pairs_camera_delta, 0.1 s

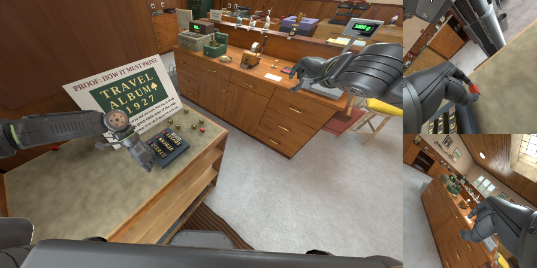R 289 -165 427, 2 21 98, 4 -98 21, 19, tips 12 18 104, 13 61 105, 6 37 63, -9 34 55, -18 33 50. L -209 129 513, 0 65 76, -75 -50 43, 8, tips 13 -25 104, 13 -53 105, 5 -37 56, -9 -34 51, -18 -34 46. Base. Camera 535, 0 -65 -76

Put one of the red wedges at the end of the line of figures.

R: position x=+0 y=+0 z=+0 grip=+1 thumb thumb_x=+0 thumb_y=+0 thumb_z=+0 index index_x=+0 index_y=+0 index_z=+0 middle middle_x=+0 middle_y=+0 middle_z=+0 ring ring_x=+0 ring_y=+0 ring_z=+0 little little_x=+1 little_y=+0 little_z=+0 | L: position x=+0 y=-23 z=-10 rotation rx=-0.1 ry=-6.0 rz=-7.1 grip=-8 thumb thumb_x=+1 thumb_y=-14 thumb_z=-5 index index_x=+2 index_y=+13 index_z=-5 middle middle_x=+0 middle_y=+0 middle_z=-1 ring ring_x=+0 ring_y=+0 ring_z=-1 little little_x=+0 little_y=+0 little_z=-2 | base forward=+0 left=+0 turn_left=+0.0
